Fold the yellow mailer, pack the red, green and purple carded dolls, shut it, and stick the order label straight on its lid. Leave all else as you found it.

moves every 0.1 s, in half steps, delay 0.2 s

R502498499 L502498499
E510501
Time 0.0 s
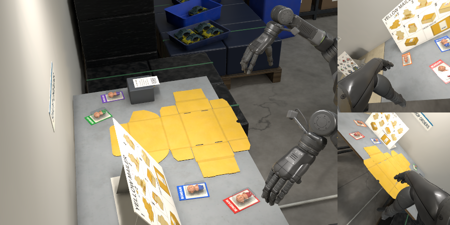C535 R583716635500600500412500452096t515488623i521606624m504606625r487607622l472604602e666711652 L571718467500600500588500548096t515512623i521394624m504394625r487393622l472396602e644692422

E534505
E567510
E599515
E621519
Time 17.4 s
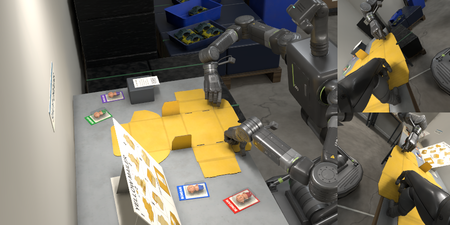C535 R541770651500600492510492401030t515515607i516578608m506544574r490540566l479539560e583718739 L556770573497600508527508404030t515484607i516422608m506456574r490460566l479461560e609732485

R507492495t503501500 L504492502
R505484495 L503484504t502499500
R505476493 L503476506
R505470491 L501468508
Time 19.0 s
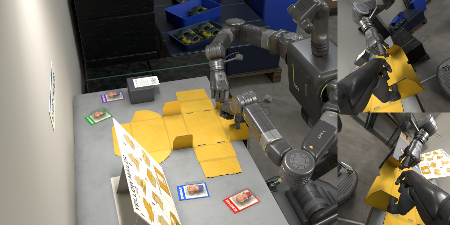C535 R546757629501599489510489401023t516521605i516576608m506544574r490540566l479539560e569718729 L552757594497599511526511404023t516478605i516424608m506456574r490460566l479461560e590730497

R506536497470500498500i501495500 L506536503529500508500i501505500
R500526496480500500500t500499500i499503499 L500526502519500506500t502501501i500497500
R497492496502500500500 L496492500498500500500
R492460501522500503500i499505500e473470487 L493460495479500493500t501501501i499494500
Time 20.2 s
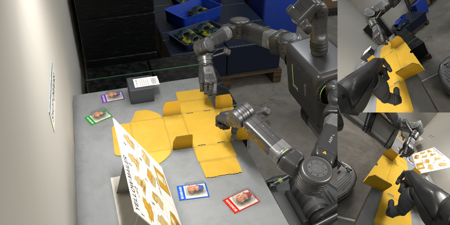C535 R533755645502599486510486401031t516515607i516579607m506544574r490540566l479539560e576717734 L547755575496599513527514405031t516485608i516421608m506456574r490460566l479461560e601729488

R441512587e500494500 L477514394494500499500e532488482
R443518584504500500500 L476518398
R449538570506500503500 L478538415494500499500
R459558553508500501500 L482558433494500499500
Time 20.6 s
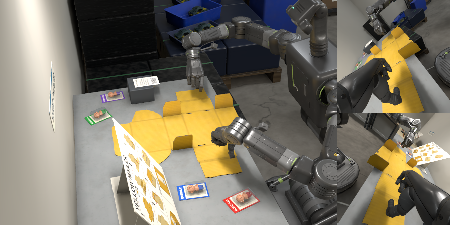C535 R521757663502599489510489401031t516515607i516579607m506544574r490540566l479539560e577717736 L541758553497599510527511404031t516485608i516421608m506456574r490460566l479461560e610728484

R476554529 L489554462
R493534507 L496536487498500500500
R502522496 L501524504
R504518497 L503518504
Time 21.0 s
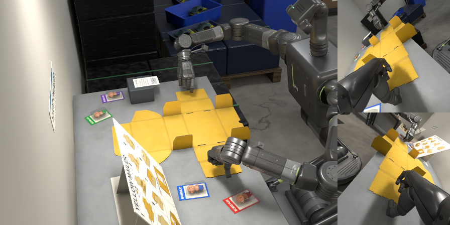C535 R512767675502600493510493401031t516515607i516579607m506544574r490540566l479539560e575719734 L537767539498600508527508404031t516485608i516421608m506456574r490460566l479461560e613729483

R502512498 L501512504
R502506498 Lt500499500
hold
L502506502
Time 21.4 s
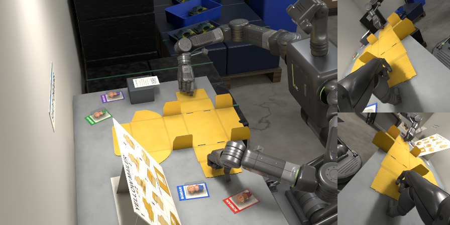C535 R512770675501600493510493401030t516516607i516579607m506544574r490540566l479539560e575720734 L537770540498600507527507404031t516485607i516421608m506456574r490460566l479461560e612731483

hold
R503504494 L501506504
R507504491 L503504508
R510504487 L503504512
R512504485 L504504515t500501500
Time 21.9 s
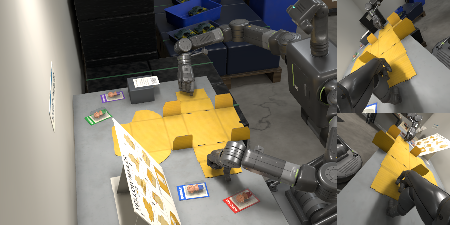C535 R512770674501600494510494401031t516515607i516579607m506544574r490540566l479539560e575720734 L537771540498600506527507404030t516484607i516421608m506456574r490460566l479461560e612731483

R510502487 L505502511
R507500493498500500500 L505500507
R507494495 L504494502
R506486497496500500500t501501499 L504486502504500500500
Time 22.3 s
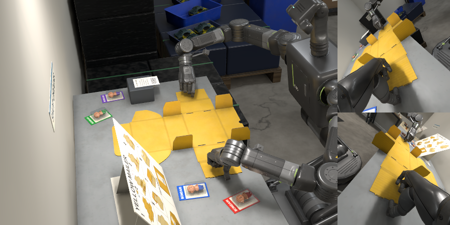C535 R513770672500600494510494401031t515515607i516579607m506544574r490540566l479539560e575720734 L537770542498600506527507404031t515485607i516421608m506456574r490460566l479461560e612731484

R505476495 L501478504
R505470495 L501470506
R503466490498500500500 L501464510t501499499
R504460484 L500460514t501498499
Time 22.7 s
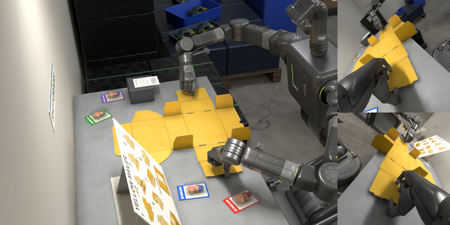C535 R514768672501600492510492401031t516515607i516579607m506544574r490540566l479539560e576720734 L538768542498600508527508404032t516486608i516421608m506456574r490460566l479461560e612731483

R505456476 L499458522e481482504
R508452467t499502499 L496454532t500497499
R510452455e483486490 L495452542
R513456445e481488488 L493456554t500496498
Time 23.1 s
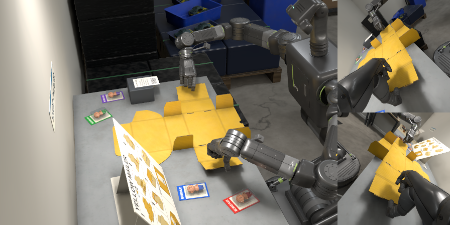C535 R514760670501600492509492401032t516514607i516579607m506544574r490540566l479539560e576718734 L537760544498600508527508404033t516487608i516421608m506456574r490460566l479461560e610728483

R509472463t499503498e489494493 L496472536502502500500
R499492508496500498500t500504498e502498502 L503492492504502499500t500496499
R493510543494500497500t500503499 L510512455506500499500t500497499
R491520555494500499500t500499500 L511522443506500501500t499500500
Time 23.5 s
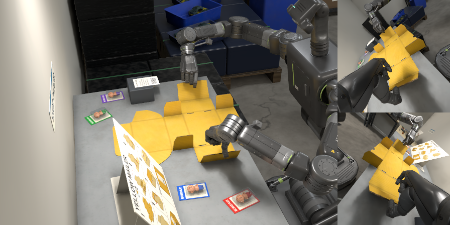C535 R516752663500600492509492401030t516516607i516579607m506544574r490540566l479539560e573716733 L536752551497600508526508404030t516484607i516421608m506456574r490460566l479461560e605725486

R496534546494500501500 L512534453506500503500t500502501
R498550532t500498501 L510550469506500503500
R498546518496500500500 L504546482
R499524506 L501524492502500500500
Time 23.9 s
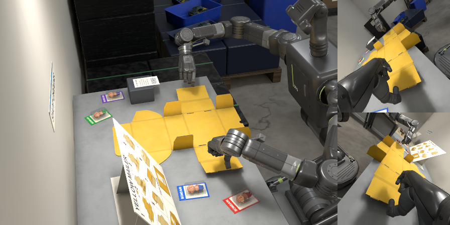C535 R514758673501599488509487401030t516516607i516579607m506544574r490540566l479539560e576717735 L538758541497599512526513404030t516483607i516421608m506456574r490460566l479461560e611727483

hold
L504498500
R504498500
R502502500 L502502500
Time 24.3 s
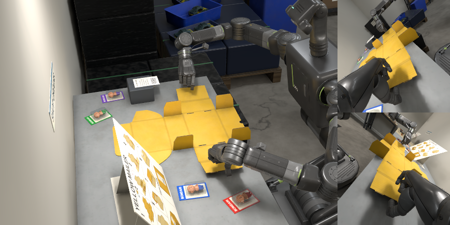C535 R513763674501599486509486401030t516516607i516579607m506544574r490540566l479539560e577719735 L538763540497599514526514404031t516484607i516421608m506456574r490460566l479461560e614729482

R504520500 L504518499
R508536501 L506534499
R508534497 L506532503
R505518491 L503516510
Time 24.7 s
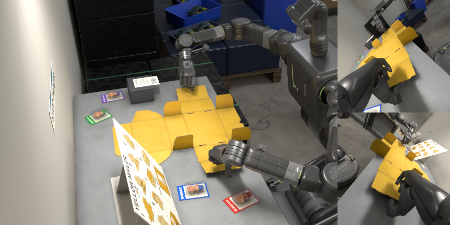C535 R514766674501599486509486401030t516516607i516579607m506544574r490540566l479539560e577719735 L538766540497599514526514404031t516484607i516421608m506456574r490460566l479461560e614730482

R505506476498500500500 L499506522502500500500
R508500467496500500500 L496500534504500500500e487500506
R508494465 L494496535
R508490471 L497488528
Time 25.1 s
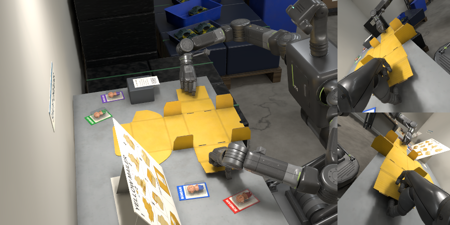C535 R515770671502599485509485401030t516516607i516579607m506544574r490540566l479539560e577720735 L538769543497599514526515405031t516484607i516421608m506456574r490460566l479461560e614732483

R504482480 L500482518
R504470486 L499470512
R506456485 L498458514
R506446481 L498448518
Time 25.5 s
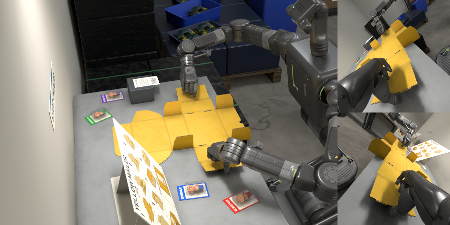C535 R516767666502599485509485402031t516515607i516579607m506544574r490540566l479539560e576720734 L537767548496599515526515405031t516485608i516421608m506456574r490460566l479461560e612731484

R507436475498500500500 L497438524502500502500
R508430467496500500500e489482495 L496430532504500502500
R509424457496500500500t500504500i500496500m500500499r500500499l500500499e481478490 L495426542504500500500t500496500i501504499m500500499r500500499
R511424447496500500500t500509499i501491498m500500497r500500497l500500498 L494424552506500501500t500491499i501509498m500500497r500500497l501500498
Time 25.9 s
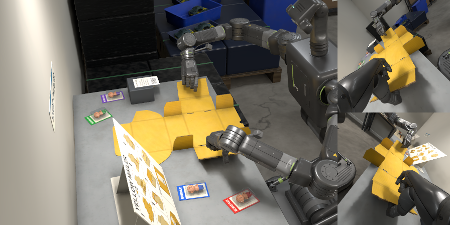C535 R517756662502599484509484402031t516515607i516579607m506544574r490540566l479539560e575719734 L536756552496599516526517405031t516485608i516421608m506456574r490460566l479461560e609729485

R514426437492500499500t501517497i502484495l501500497 L492428562508500503500t501483497i502516495l501500497
R515432429490500499500t502518495i503485494m500500497r500500497 L489434569510500503500t501481495i502516494m500500497r500500497e455480523
R518442422488500501500t501510498i501494498m500500497r500500497l501501497 L488444579512500503500t501487496i501510496m500500497r500500497l501500497
R519454414486500500500t501494500i499505504m500500503r500500503l500500503 L488454585514500504500t500506500i499496504m500500503r500500503l500500503
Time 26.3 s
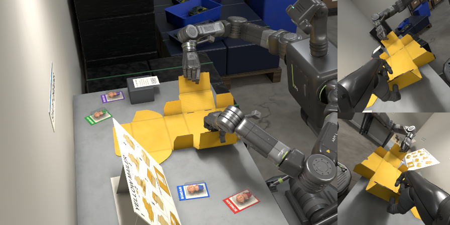C535 R519742651502598480509479403016t516524607i518566604m506544571r490540563l479539557e571715732 L535742563495598520526521406016t516476607i518434604m506456572r490460564l479461557e601725488

R517470411484500498500t501495500i498510505m500500502r500500503l500500502e469498472 L487470587514500504500t501506501i498489506m500500502r500500503l500500503
R516478415486500498500t501496500m500500504r500500503 L488476581514498504500r500500503
R514478449i499504501r500499502l500500501 L496478550t501499499m500500502r500501502
R510470485498502500500t501502499 L504472515502498500500
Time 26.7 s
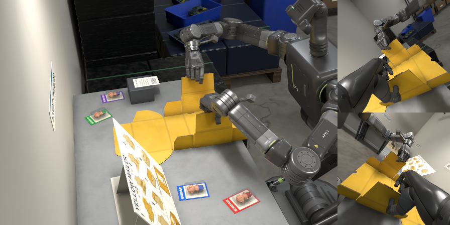C535 R522733633503596471509471405022t516519607i517569607m506543572r490541566l479539559e565714726 L531733581493596528525529408022t516481607i517431607m506457573r490459566l479461559e591723494

R505456511504502500500t500502499r500499500 L509456491496500500500t500498499r500501500
R504448515508504501500 L516446482492500499500t500500499i500498500r500500499
R505458505512514499500r500500499 L543448475484494496500
R505474493514528500500t500499500i500501500 L574460469479488493500t499502500i499497500e530446469
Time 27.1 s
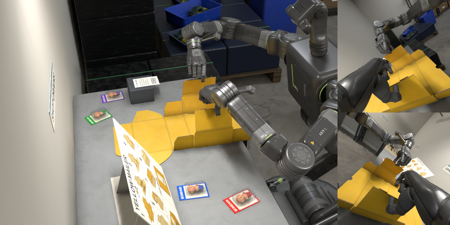C535 R523727630503596471509471405021t517521606i517572607m506543574r490540567l479539559e563712724 L532726584492596528525529408022t517479606i517428608m506457574r490460567l479461559e587721497

R508484483514536500500 L595480465479488493500t499502501e550458458
R508488481514538498500t500499500i500502500 L599500464485488494500t499503501i499497500e560478455
R508490481512538497500 L597522464489490495500i500498500e568494456
R506494481510538497500t500499500 L589540465491492495500
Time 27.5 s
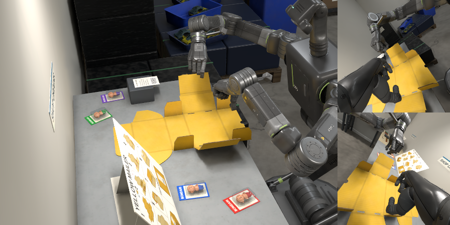C535 R524722629498598480489480403022t517521606i517573607m506543574r490540566l479539559e563707724 L547720577495599515533516407025t516481606i516425608m506457574r490460567l479461559e593712491

R509494479508538497500t499499500 L572560471494496497500
R509498479509538495500i500501500 L555574477496498498500
R509498479506540497500e492470485 L532554486
R509498479506540497500t500499500e488470480
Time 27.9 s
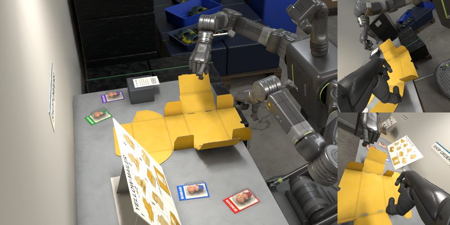C535 R525721625497599488463488408024t517520606i517574607m506543574r490540566l479539559e562701722 L563730571496600509538510408028t516483607i516424608m506457574r490460567l479461559e608713483

R509498479504540497500e487466474
R509500479505540495500i500501500e483474474 L502498502
R509498479505538495500e482472468
R511502479507540495500t500499500
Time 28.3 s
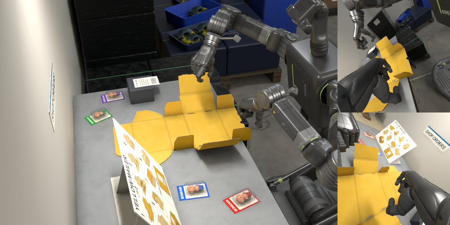C535 R526721621497600493439493421025t516519606i517575607m506543574r490540566l479539559e559695718 L566735569497600509538509408028t516483607i516424608m506457574r490460567l479461559e613715480

R509504479506540497500
R509512477504540497500i500501500
R505518478504540497500
R500532480504536497500
